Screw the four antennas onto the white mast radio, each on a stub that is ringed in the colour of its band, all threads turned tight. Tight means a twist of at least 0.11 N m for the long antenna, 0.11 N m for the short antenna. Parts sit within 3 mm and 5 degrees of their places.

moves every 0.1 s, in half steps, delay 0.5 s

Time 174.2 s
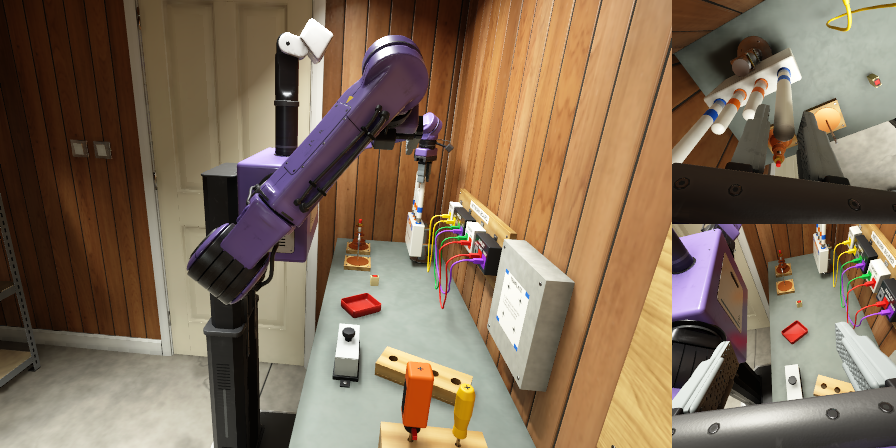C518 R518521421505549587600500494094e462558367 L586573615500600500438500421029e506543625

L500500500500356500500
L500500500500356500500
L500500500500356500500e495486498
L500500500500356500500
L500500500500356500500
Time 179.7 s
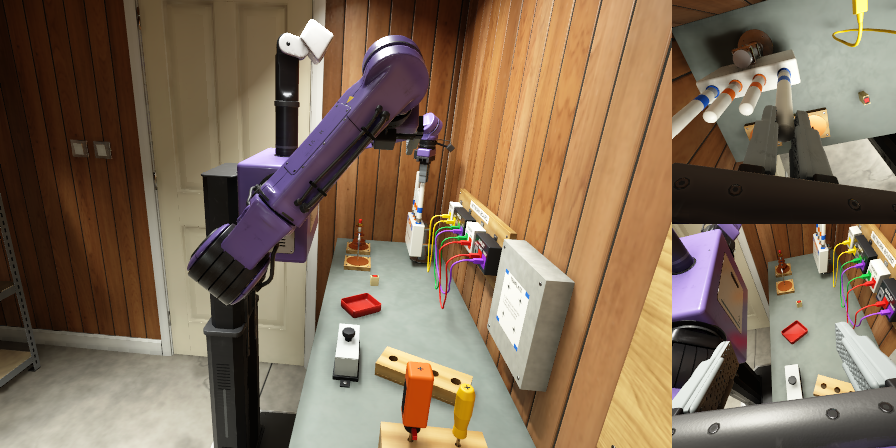C518 R518521421505549587600500494094e462558367 L586573615500600500445500417017e506542625

L498500501500500500512
hold
hold
hold
L502500499500474500500
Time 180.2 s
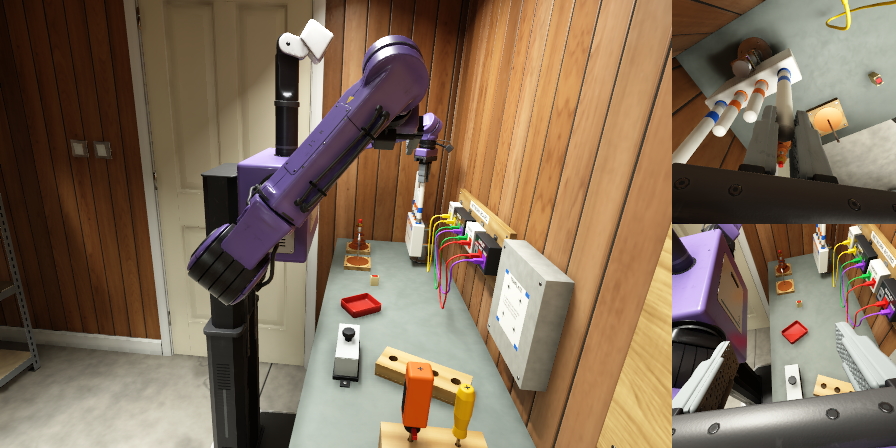C518 R518521421505549587600500494094e462558367 L586573615500600500433500426017e506543625

L502500499500430500500
L500498500498388501500e496490499
L500498500498366501500
L498500501500358500500
L500500500500356500500
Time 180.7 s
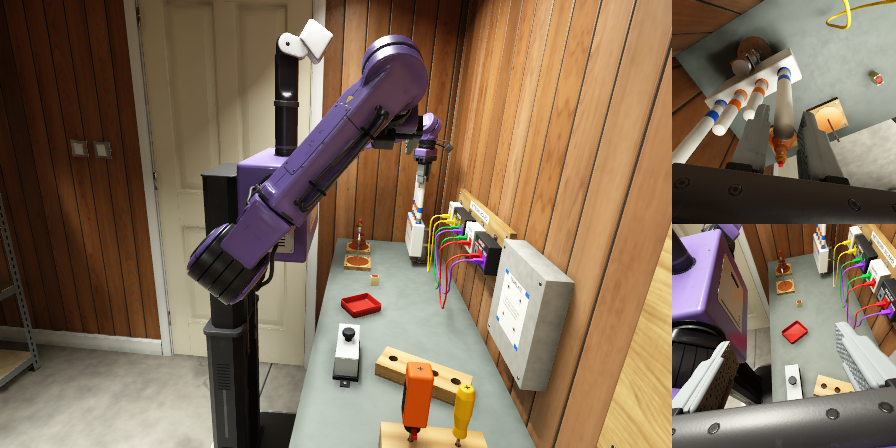C518 R518521421505549587600500494094e462558367 L586573615500600500433500426029e506543625

L500500500500356500500e496486499
L500500500500356500500
L500500500500356500500
L500500500500356500500
L500500500500356500500
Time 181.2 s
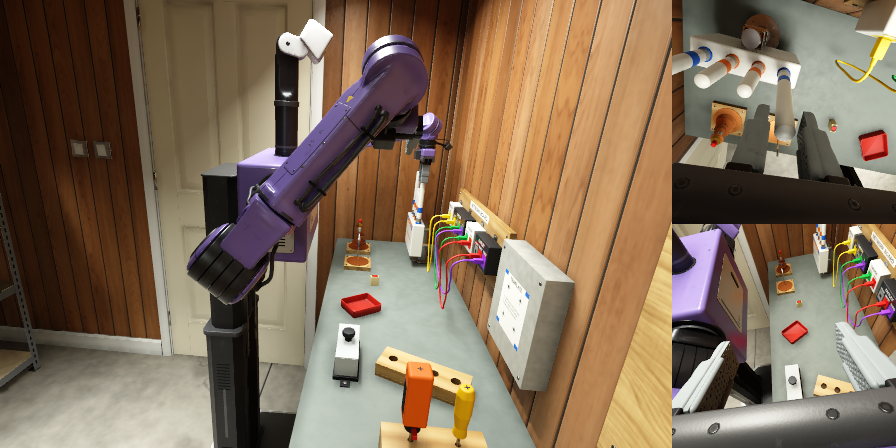C518 R518521421505549587600500494094e462558367 L586573615500600500499500400029e506541625

L500500500498356501500e497486497
L499498498498356501500
L500498500498356501500
L500498500501356502500
L500500500501356502500
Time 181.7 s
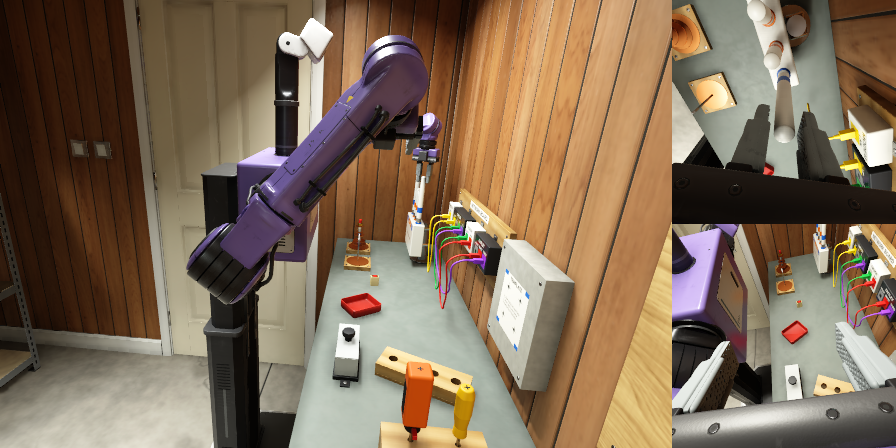C518 R518521421505549587600500494094e462558367 L586573615500600500586500449029e504537624

L500500500501356502500e497478492
L500500500500356500500
L500500500500356500500
L500500500500356500500
L498500501500356500500e496474489
